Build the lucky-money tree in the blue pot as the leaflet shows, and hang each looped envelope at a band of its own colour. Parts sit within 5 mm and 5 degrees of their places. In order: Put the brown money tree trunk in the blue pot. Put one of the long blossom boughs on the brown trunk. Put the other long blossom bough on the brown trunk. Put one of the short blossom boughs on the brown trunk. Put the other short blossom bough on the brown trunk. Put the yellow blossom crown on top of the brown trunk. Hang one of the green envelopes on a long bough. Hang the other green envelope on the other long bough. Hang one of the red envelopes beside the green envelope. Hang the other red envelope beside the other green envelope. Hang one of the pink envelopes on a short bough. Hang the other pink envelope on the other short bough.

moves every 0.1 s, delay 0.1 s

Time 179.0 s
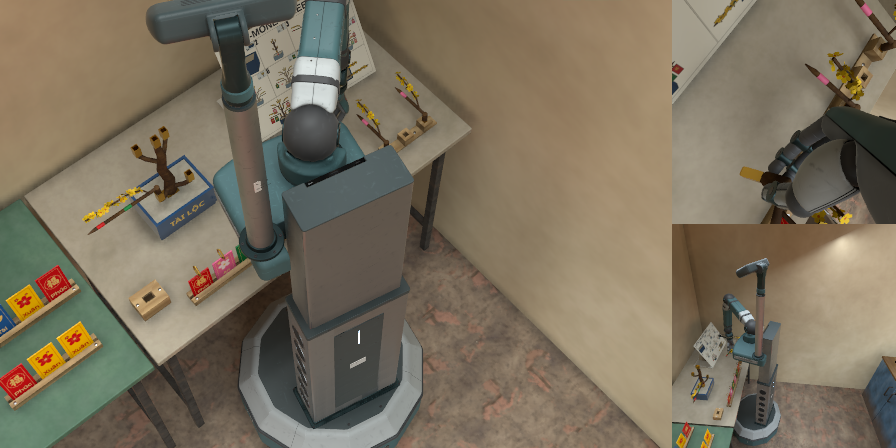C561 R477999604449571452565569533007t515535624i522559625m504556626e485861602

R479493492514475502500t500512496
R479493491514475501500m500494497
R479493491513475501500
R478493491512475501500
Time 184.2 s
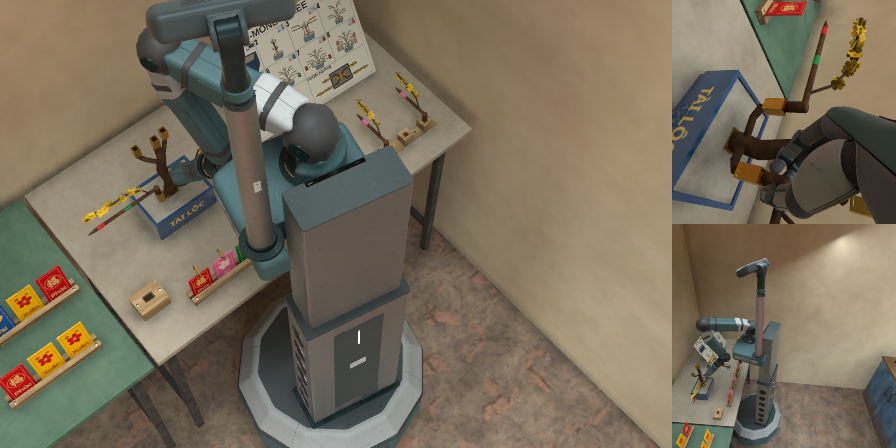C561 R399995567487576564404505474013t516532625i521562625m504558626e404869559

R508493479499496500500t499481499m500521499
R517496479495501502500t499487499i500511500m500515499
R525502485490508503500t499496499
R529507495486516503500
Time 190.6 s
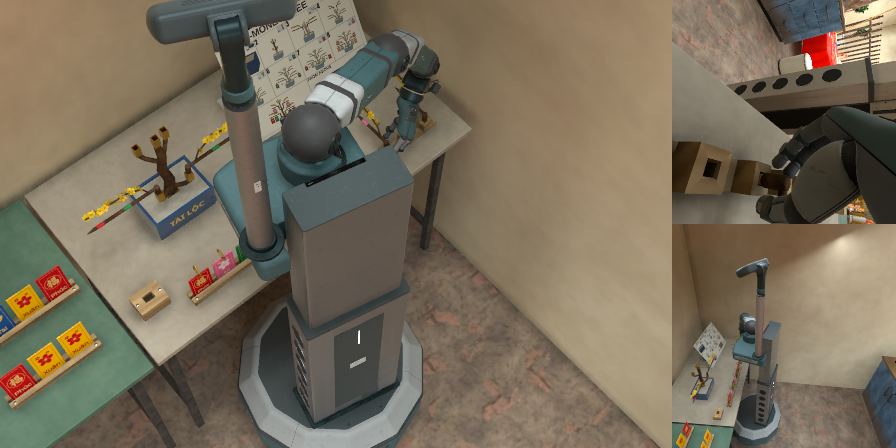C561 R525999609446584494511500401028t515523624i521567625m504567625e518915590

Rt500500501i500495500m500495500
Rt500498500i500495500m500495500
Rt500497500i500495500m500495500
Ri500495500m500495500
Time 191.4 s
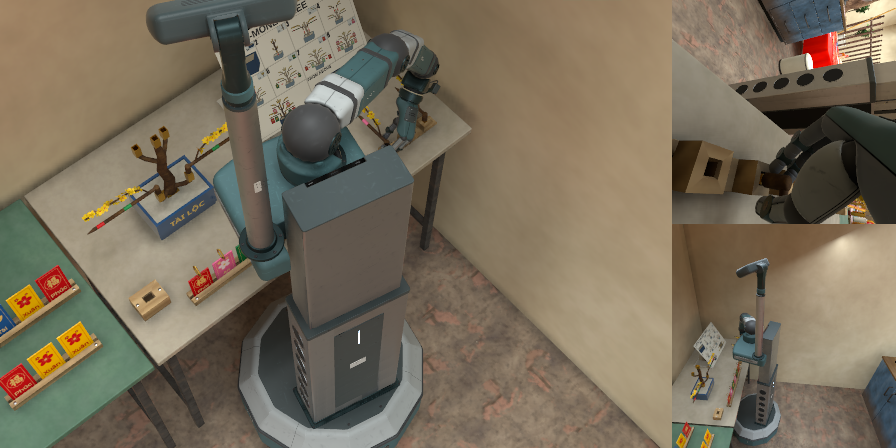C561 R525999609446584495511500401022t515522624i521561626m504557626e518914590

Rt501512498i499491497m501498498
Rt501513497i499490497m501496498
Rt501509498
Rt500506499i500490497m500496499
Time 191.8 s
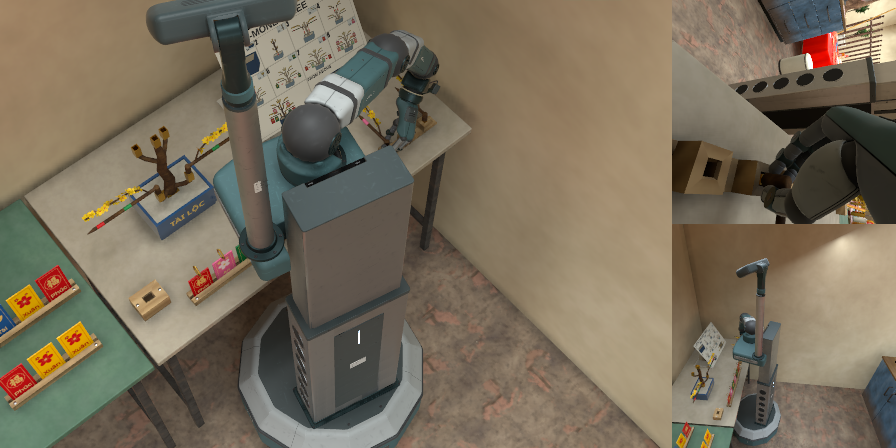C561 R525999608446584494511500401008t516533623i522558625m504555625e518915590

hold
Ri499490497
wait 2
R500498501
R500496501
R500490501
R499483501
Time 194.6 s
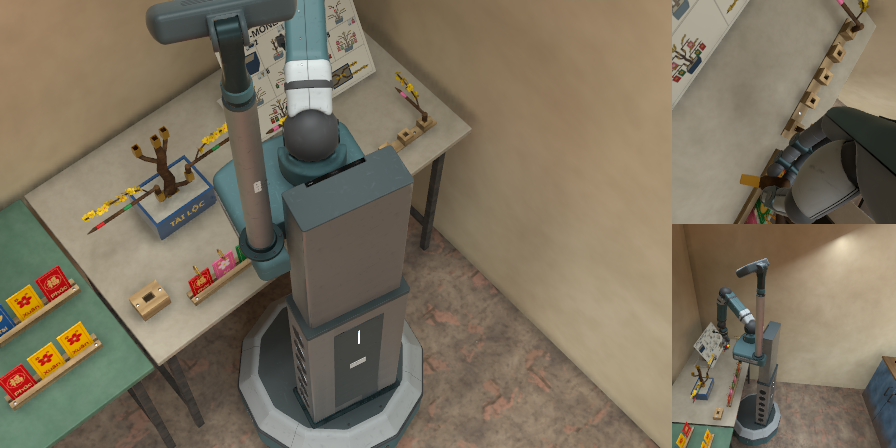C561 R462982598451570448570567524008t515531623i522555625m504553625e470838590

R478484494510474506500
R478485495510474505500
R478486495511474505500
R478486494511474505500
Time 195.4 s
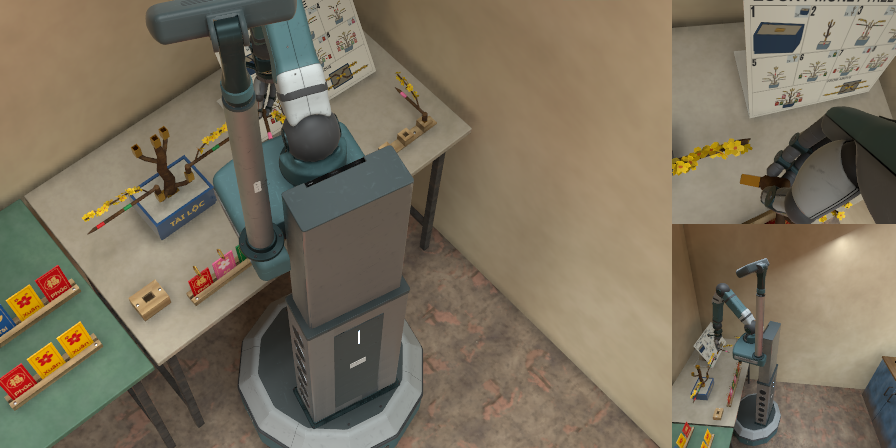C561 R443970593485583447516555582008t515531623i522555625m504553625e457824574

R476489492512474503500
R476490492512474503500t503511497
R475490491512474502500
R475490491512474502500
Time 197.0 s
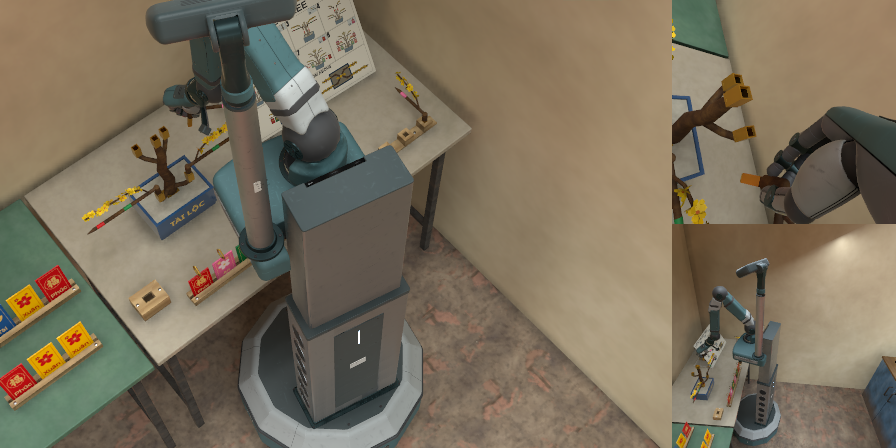C561 R400957583508594533403500523008t516531623i522555625m504553625e436820553

R468501490515478499500
R472503491514481499500
R482502494509488500500
hold
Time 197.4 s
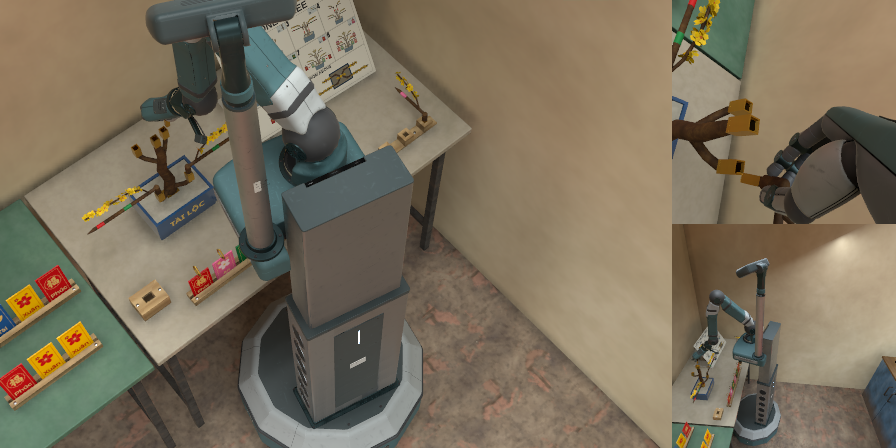C561 R387958581497585553400501493008t516531623i522555625m504553625e429824551

hold
hold
R498501500498500496500
R496504500496499492500
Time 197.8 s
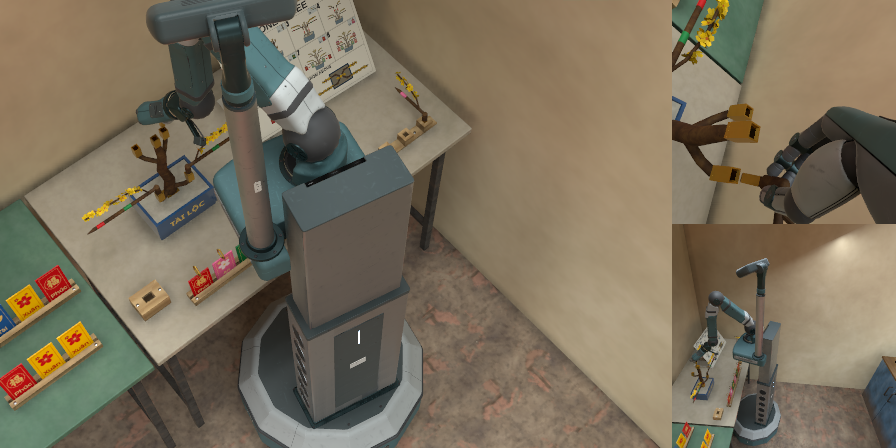C561 R386958580497584554400502491008t516531623i522555625m504553625e429824550

R497510500497499494500
R499516500
R501519500
R500517500
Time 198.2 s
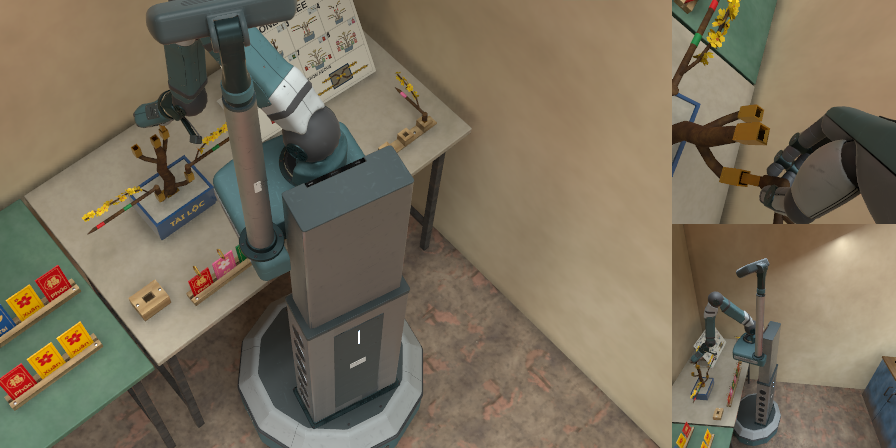C561 R385963580502586551401508490008t516531623i522555625m504553625e425828552

R500510500
hold
hold
Rt501509498i499493498m500498499
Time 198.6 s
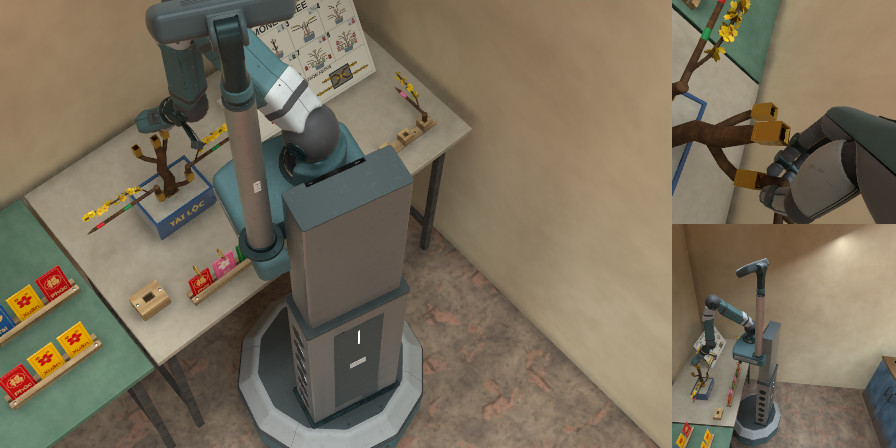C561 R385967580502586551401508490008t517531623i522555625m504553625e424830553

Rt500503499i500498499m500499499
R501499499t500499500i500501500m500501500
R501497498t500497500i500503500m500503500
R503489494500499500500t500495500i500505500m500505500
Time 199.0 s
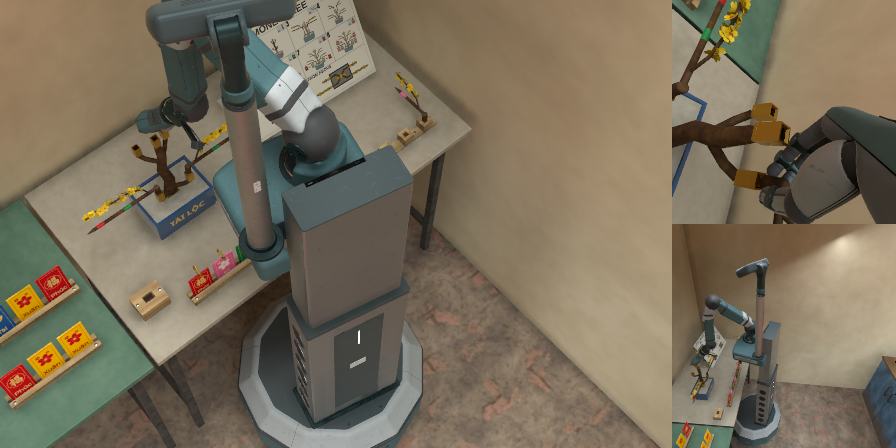C561 R386966580502586551401508490010t516530624i522557626m504554625e424829553

R505479490500498500500t499482500i500521499m500520500
R506470489t499484500m500517500
R506464494498502501500t499492501i499514500m500517501
R507460512496509503500m500508500
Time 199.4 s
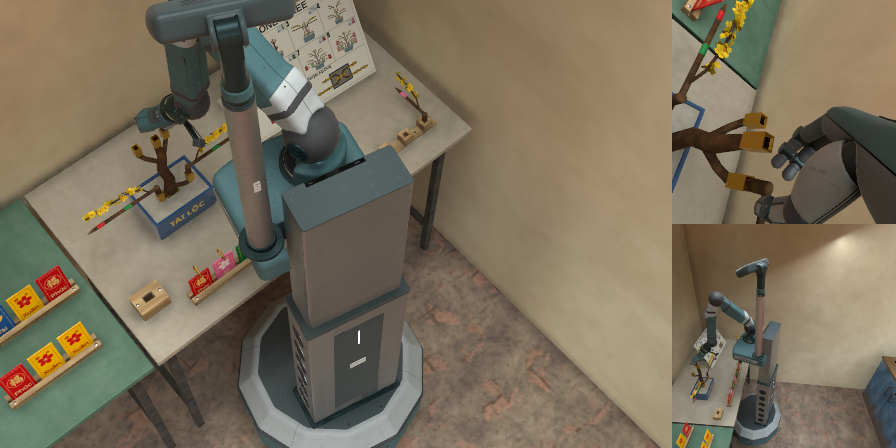C561 R387956576501586551401508489043t515515624i522575625m504571625e433819546

R508460532494517505500
R512469545494522507500
R518479552494524508500
R525489553494525509500
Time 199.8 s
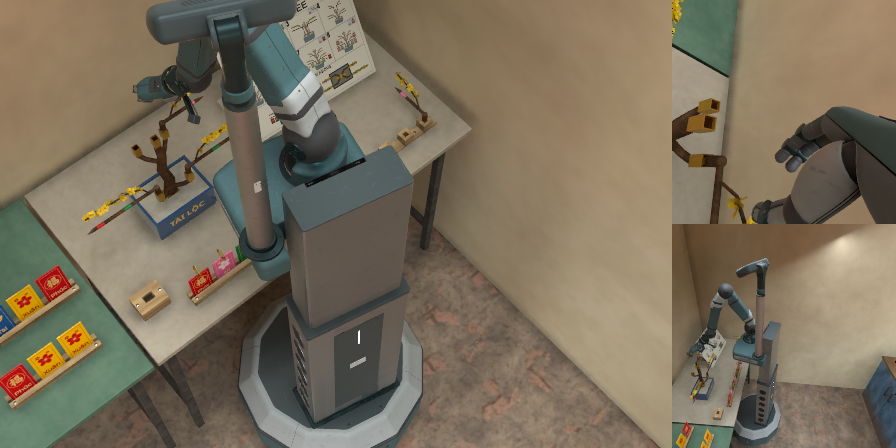C561 R392942589505590543401499514045t515516625i521577626m504577625e447812546

R531498551495526510500
R538505548497526511500
R543511545498525512500
R547515539499525512500
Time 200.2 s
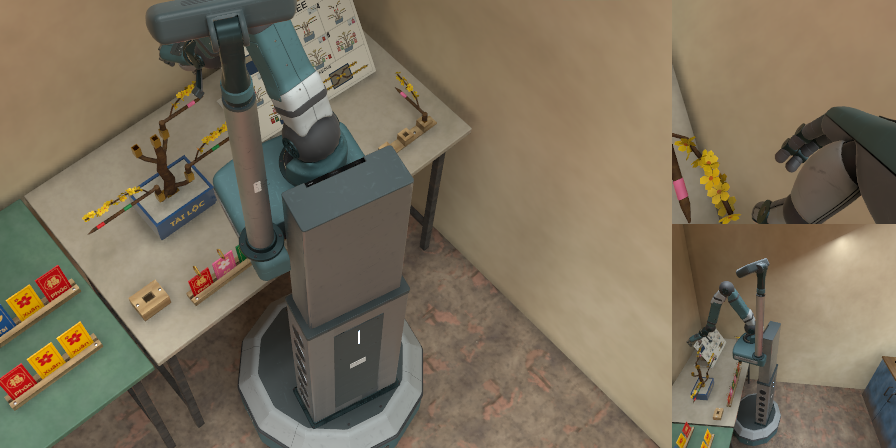C561 R406941609505594534415486550045t515516625i521577626m504577625e451814556

R551519534499524512500
R554522529500524511500
R556523525501523511500
R556524521501523511500
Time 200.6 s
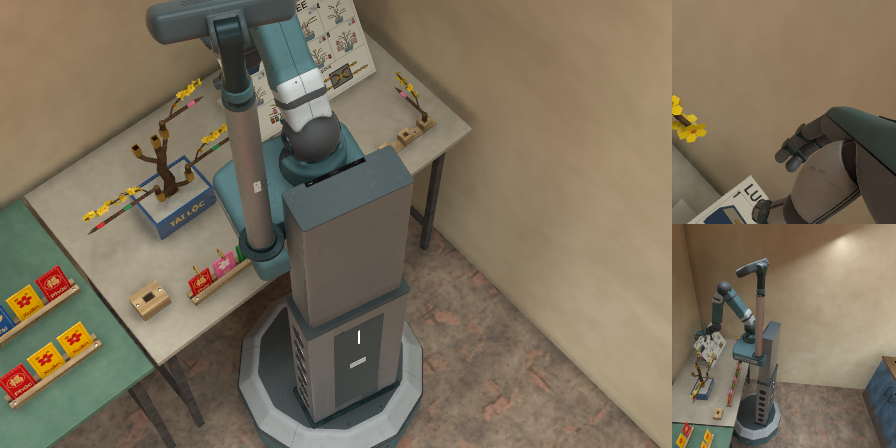C561 R427949621500595532441474577045t515516625i521577626m504577625e456821570

R556525517502522511500
R557526513502522511500
R558527511502522511500
R558527509503522511500
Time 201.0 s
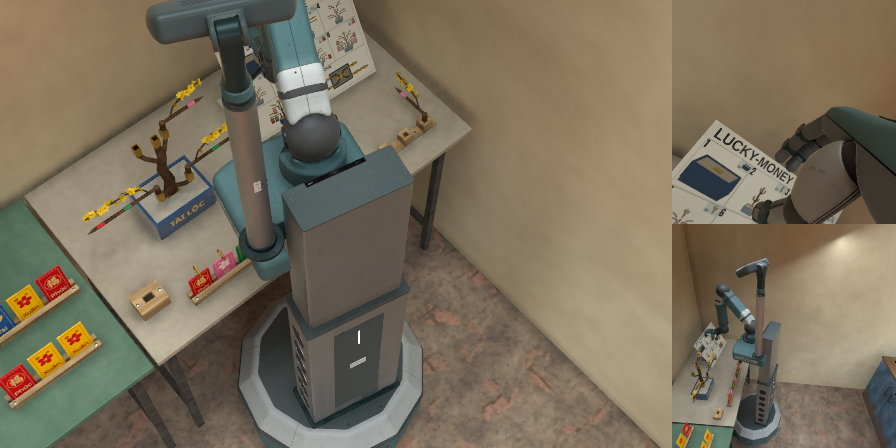C561 R449959627495593535474465590045t515516625i521577626m504577625e465834586

R558527507504522511500
R558526504504522511500
R559526503503522511500
R559527502504522511500
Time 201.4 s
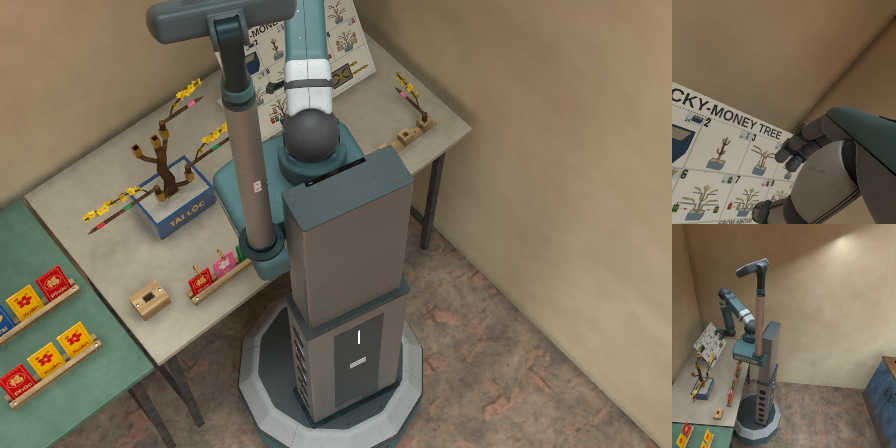C561 R473970630491590542511459590045t515516625i521577626m504577625e480849597

R558527500504522511500
R558526499504522512500
R558526498505522512500
R558527497505522513500
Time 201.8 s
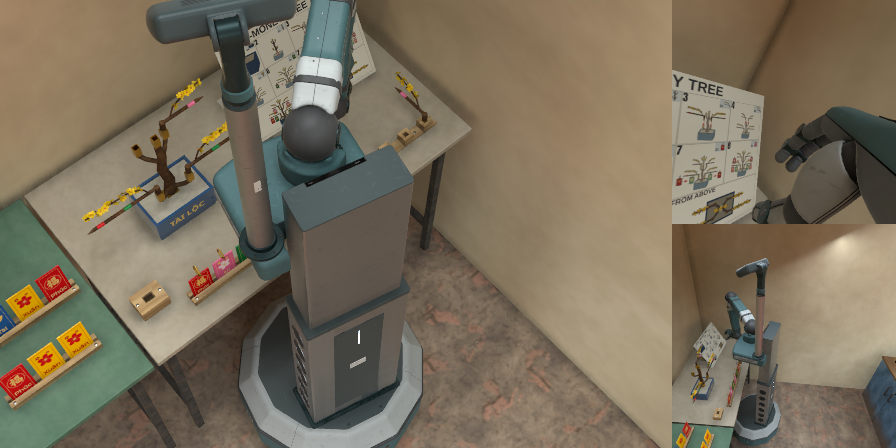C561 R497981630491586551546458579045t515516625i521577626m504577625e499865600

R557527497506522514500
R557528498506522515500
R556529499505521516500
R554531500505521517500
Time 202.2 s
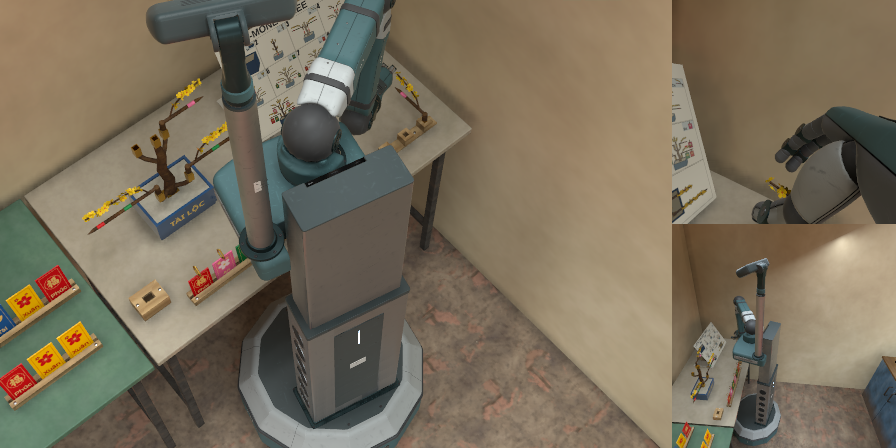C561 R520992630490578561576466556045t515516625i521577626m504577625e516877597

R552535501504520518500
R546540505502518519500
R538544509501516518500
R527542509499511515500
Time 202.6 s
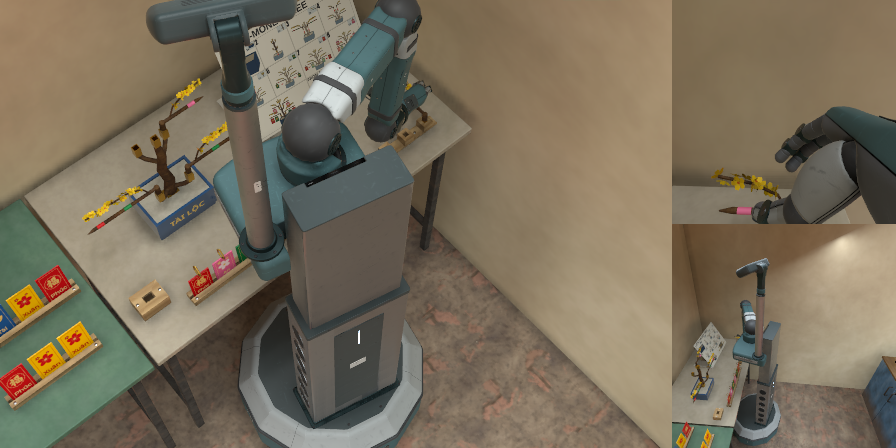C561 R540999632488571569594487530045t515516625i521577626m504577625e525889592

R517536508497507511500
R509521504
R504507500499501501500
hold
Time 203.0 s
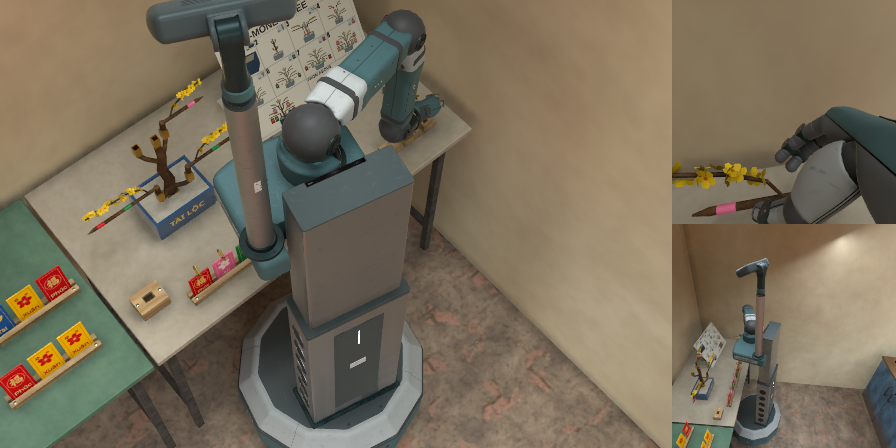C561 R546999635485571569598500522045t515516625i521577626m504577625e526896590

hold
hold
hold
B496500500
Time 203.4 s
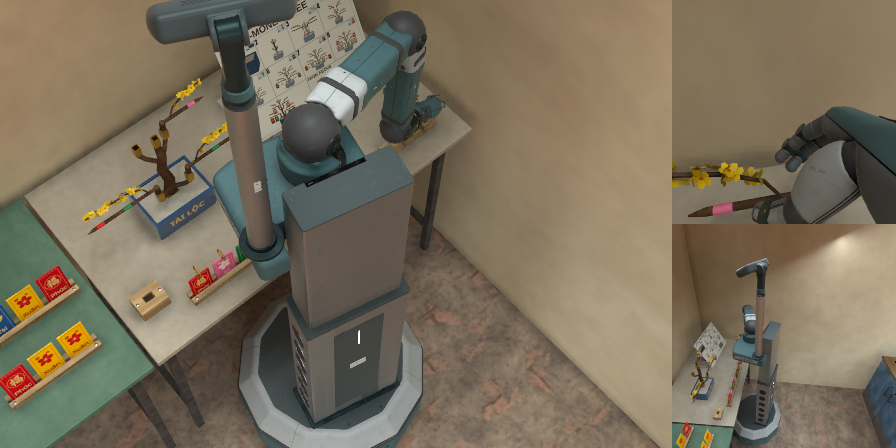C561 R546999635485571569598500521045t515516625i521577626m504577625e527896590

B483500500
B469500500
B462500500
B467500500
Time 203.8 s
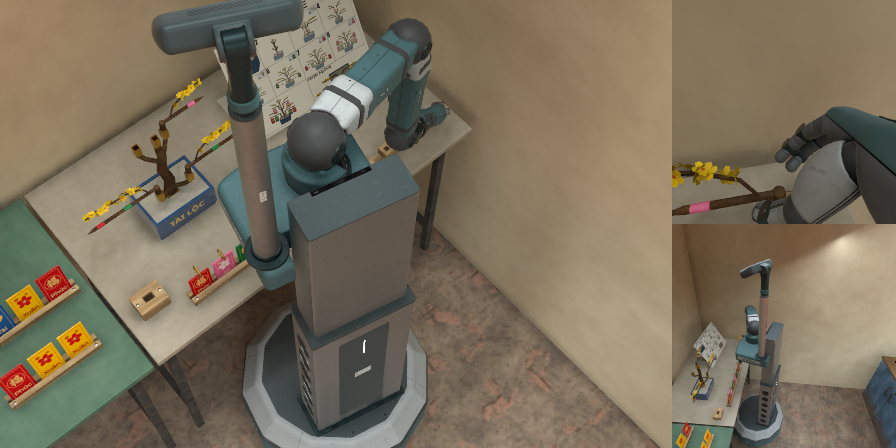C561 R551999625485571569598500521045t515516625i521577626m504577625e532896581

B481500500
hold
hold
hold
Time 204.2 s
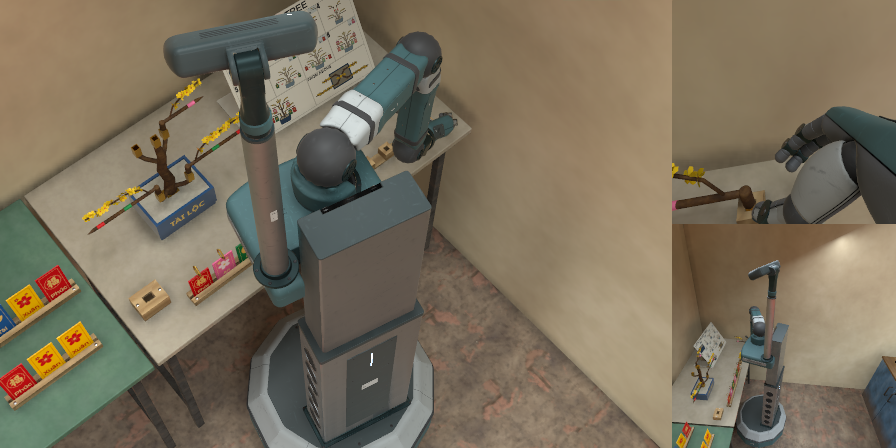C561 R553999621485571569598500522045t515516625i521577626m504577625e534896576

hold
hold
hold
R497509509500499500500t500505500i500497500m500498500
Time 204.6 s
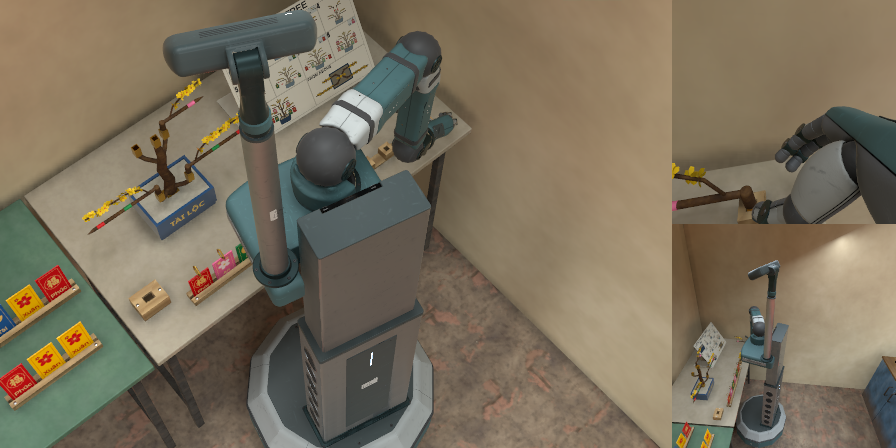C561 R553999621485571569598500521045t515516625i521577626m504577625e534896576

R494516516500497500500t500507500i500495500m500495500
R493517517500497500500t500507500i500495500
R495514514500498500500t500506500i500494500m500496501
R497511511500498500500t500505500i500494500m500496501
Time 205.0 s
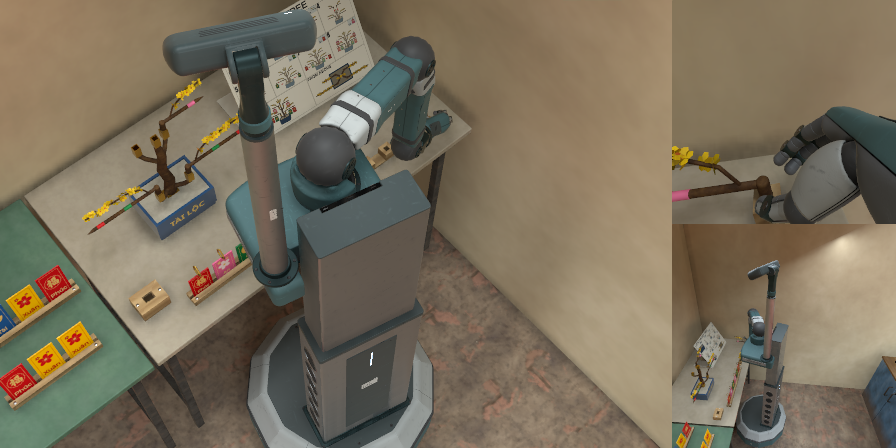C561 R551999627482571568597500525033t515524625i521571626m504572625e530903577

R497510509t500505500i500494500m500495500
Rt500505500i500494500m500494500
R499502501t500505500i500494500m500494500
Rt500505500i500494500m500494500
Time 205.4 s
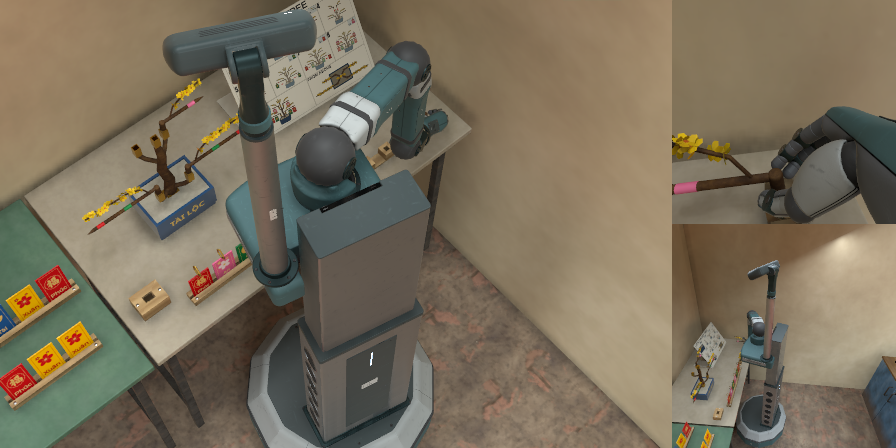C561 R550999630481571568596500527020t516529625i521564626m504566626e529906578

Rt500505500i500494500m500494500
Rt499505500i500494500m500494500
Rt499505500i500494500m500494500
Rt500501499i500499499m500496499
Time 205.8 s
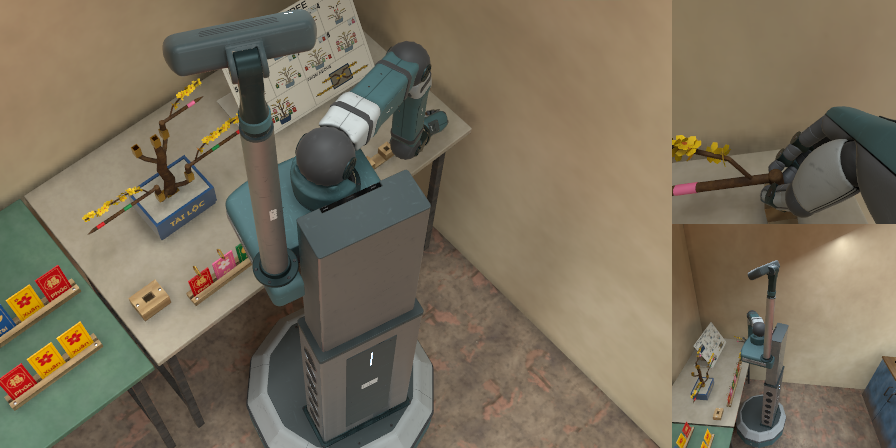C561 R550999630481571568596500527011t515533625i521559626m504560626e529906578

R500500500500500500500t501506498i500495498m500498499
Rt501512496i500493497m500497498
Rt501516495i499491497m500496498
Ri499491497
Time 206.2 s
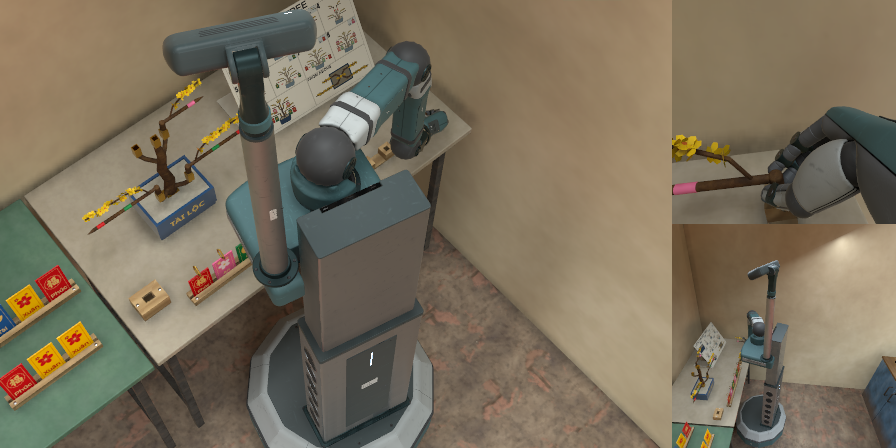C561 R550999630481571568596500527008t515535624i521557625m504559626e529906577

R500498500m501495498
R500496500
R500491500
R499486499
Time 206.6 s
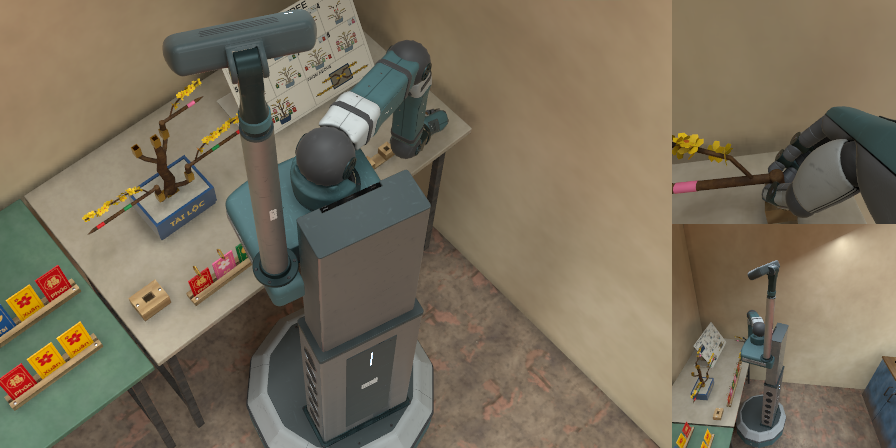C561 R550999630481571568596500527008t515535624i521557626m504559626e529904578

R496480498
R490477494500499501500
R477477486499499503500
R464480478499498504500
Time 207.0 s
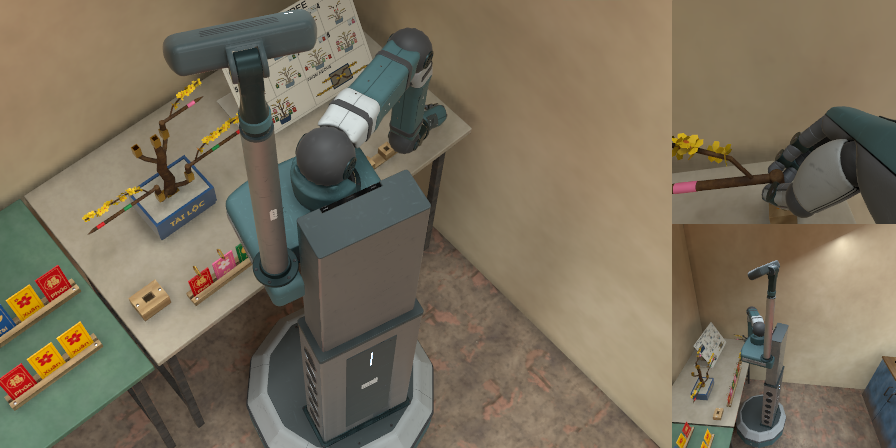C561 R546999627479571567596502527008t515535624i521557626m504559626e529894580

R455480474499496504500
R451480474500495505500
R449480474501495505500
R448479474503494504500
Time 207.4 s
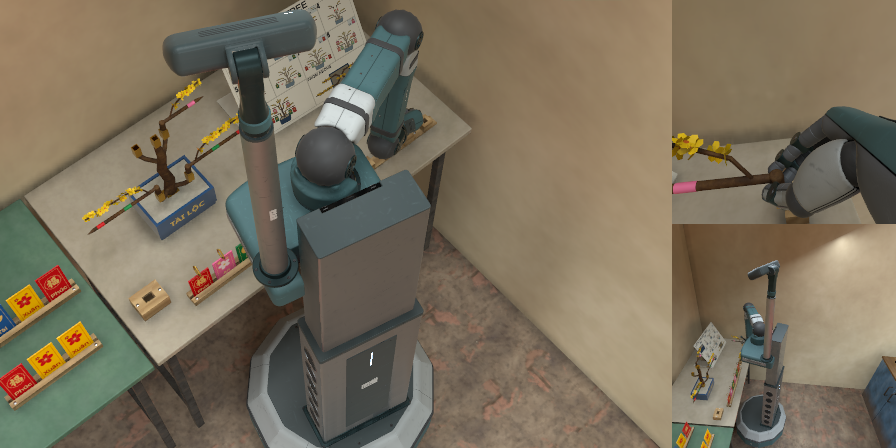C561 R526999616471569566594508533008t515535624i521557626m504559626e521885584

R447479475503493504500t502514496
R447478477504492504500
R446478477505491504500
R447478478505490504500
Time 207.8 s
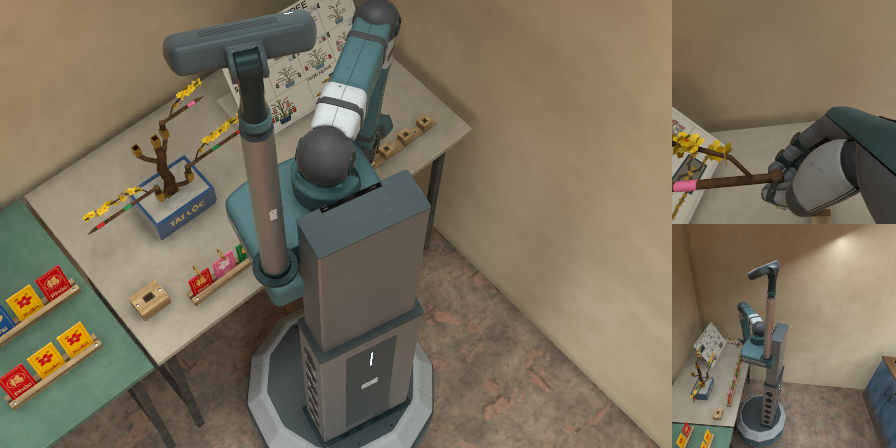C561 R503999605460564566589511544008t515535625i521557626m504559626e508883589

R447477479506488504500
R447476480507487504500
R446476481507486505500
R446475481507486506500
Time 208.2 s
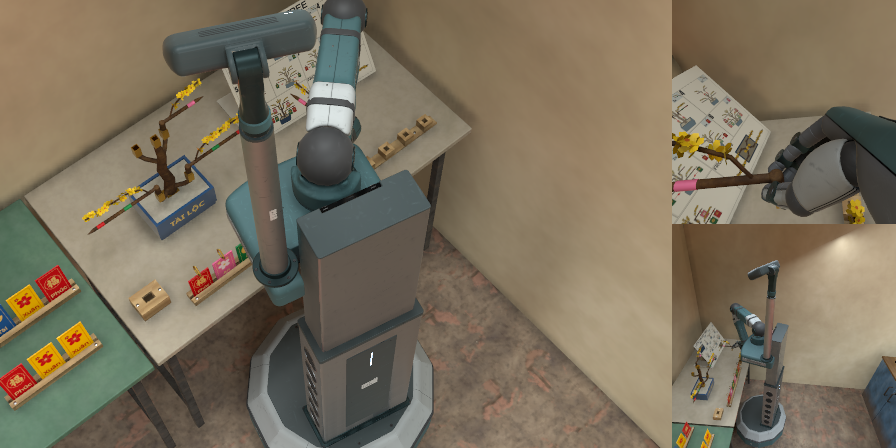C561 R478987596443555562578511562008t516535625i521557626m504559626e490883592

R447475482507485506500
R448475483507484505500
R447474484507483506500
R447474484506483506500
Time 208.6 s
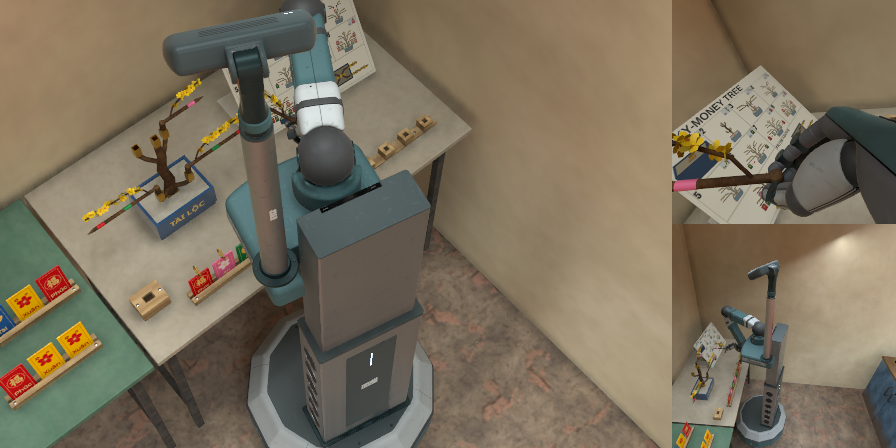C561 R458977590428545553563509577008t516535625i521557626m504559626e468881590

R447474485506483506500
R448474486506483506500
R448474486506484506500
R447473487505484505500
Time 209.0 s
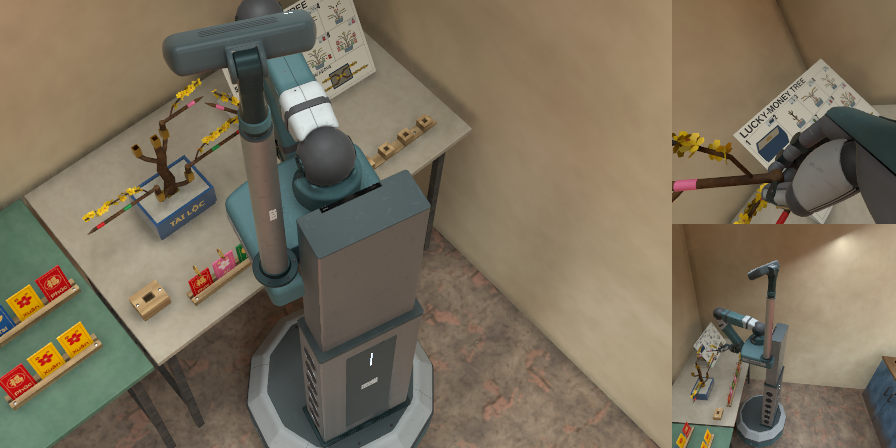C561 R435965584414535537542506591008t516535625i521557626m504559626e447874582

R446473488505484504500
R446474488505485503500
R446476488504485501500
R445476488503485498500
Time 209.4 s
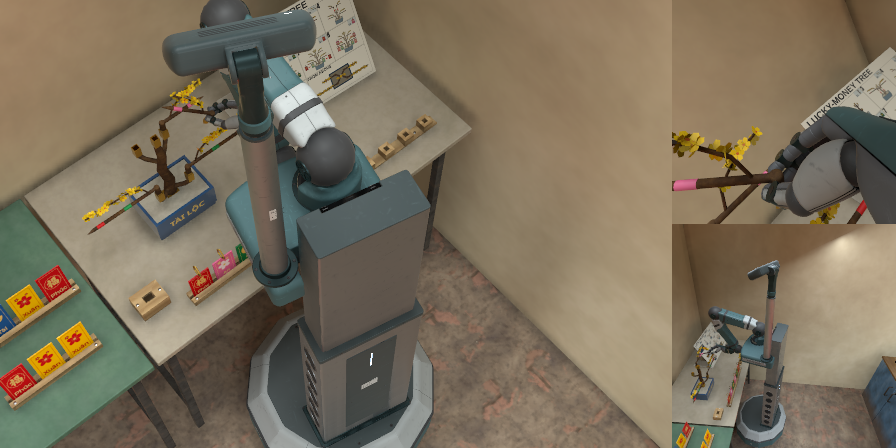C561 R412954580407530519520500598008t515535625i521557626m504559626e433859568

R444478487503485494500
R443481487503485491500
R444488486502485485500
R447495485501485480500
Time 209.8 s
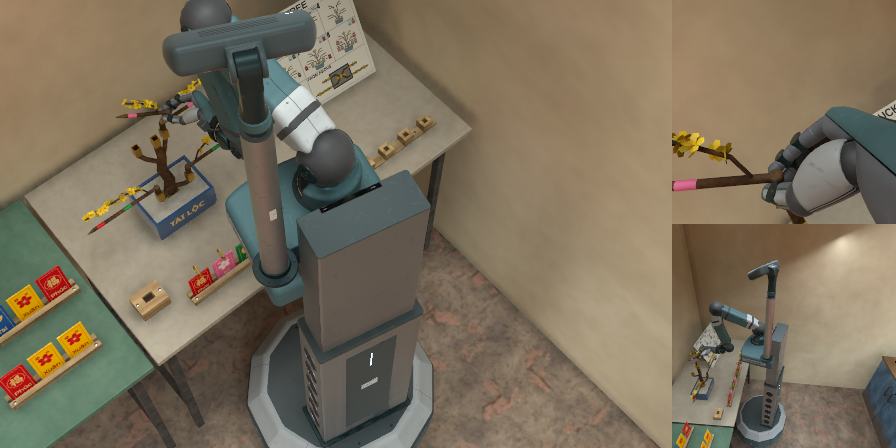C561 R387947574410543500498496600008t515535625i521557626m504559626e430840552

R455505485501485476500
R464513487501486476500
R476521490500489480500
R486524494499493487500
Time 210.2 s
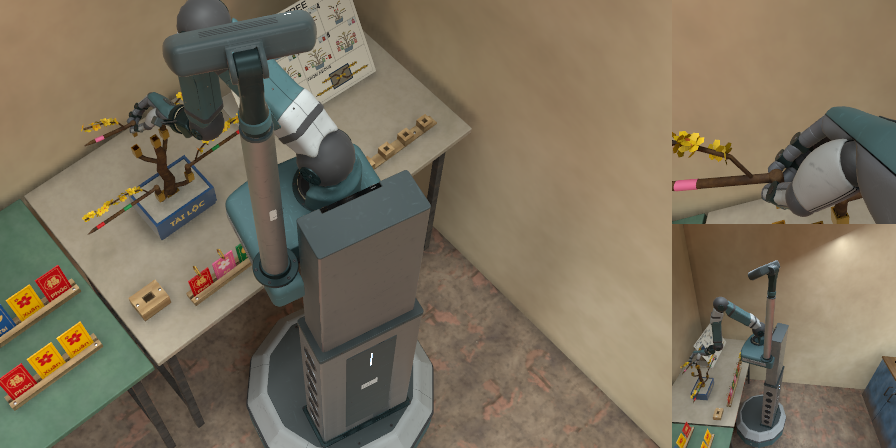C561 R372953569430569483477500597008t516535625i521557626m504559626e430832542

R494516497499497493500
hold
hold
hold
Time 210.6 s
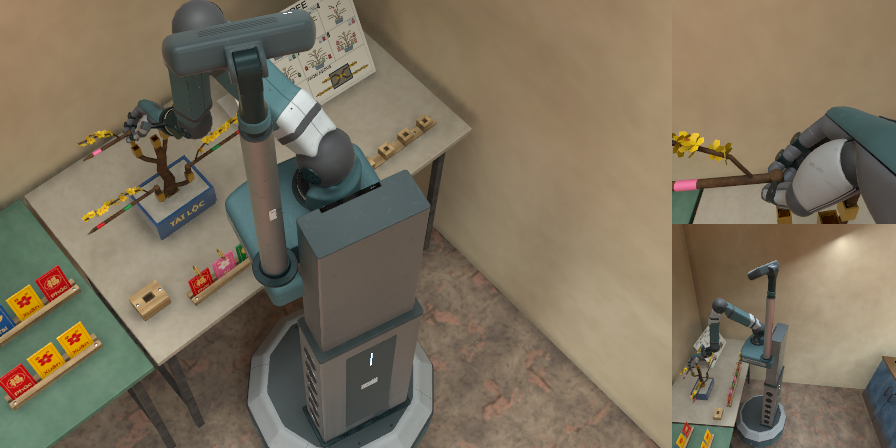C561 R371957568435573481474503597008t516535625i521557626m504559626e429834542

R501503501502500501500
R502507501503500502500t503514495m500494497
R502513500502500502500
R501517500
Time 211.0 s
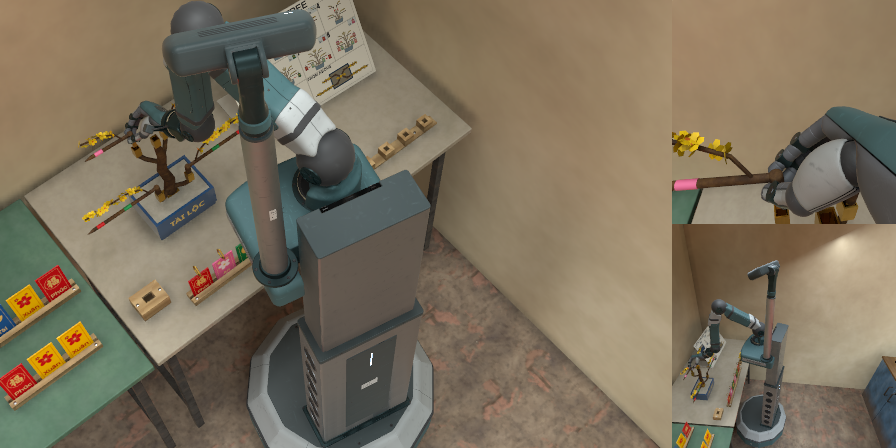C561 R371960568433572482474499597008t517535625i521558626m504558625e427837544

R500519500
R500517500
R501511500
hold
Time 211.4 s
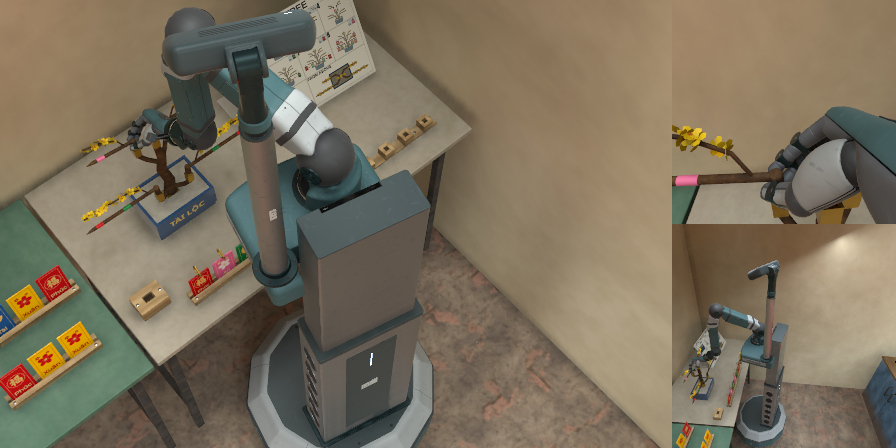C561 R371967568433572482474499597008t517535624i521558626m504558625e423843546

Rt500513496m500496499
hold
hold
hold
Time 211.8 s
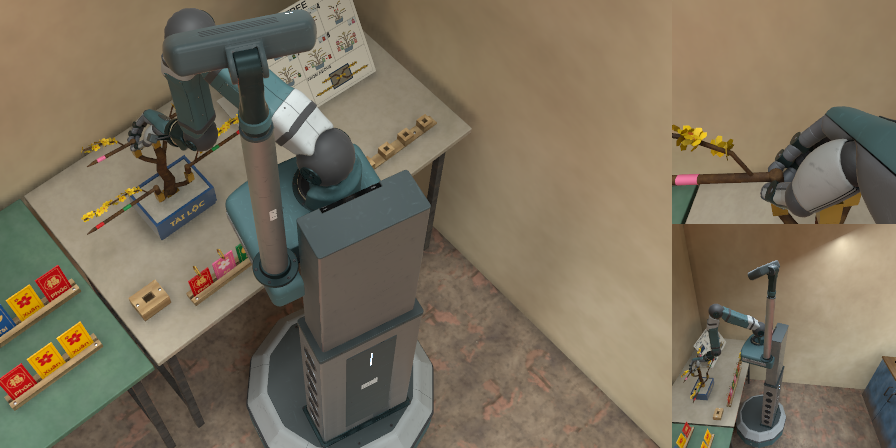C561 R371967568433572482474499597008t517535624i521558626m504559626e423843546

Rt500510497i500493498m500497498
R500500500t500503499i500498499m500499499
R501499500t500499500i500501500m500501500
R502498501t500497500i500503500m500503500
R505492502500501500500t500495500i500505500m500505500
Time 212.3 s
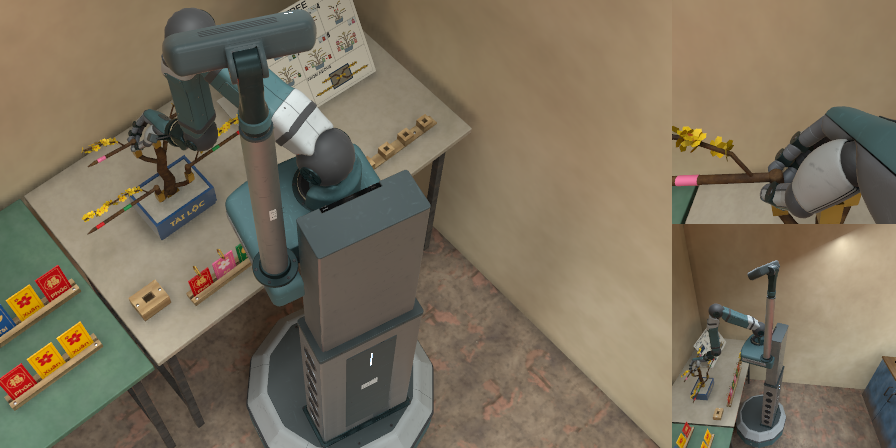C561 R372966568433572483474499597012t516533625i521559626m504560625e424843546

R509484502500502500500t500483499i500518499m500517499
R512477503500502500500t499474500i499526500m500526500
R513472503500503501500t499473500i500528500m500522501
R513464501t499482500i500518500m500517500
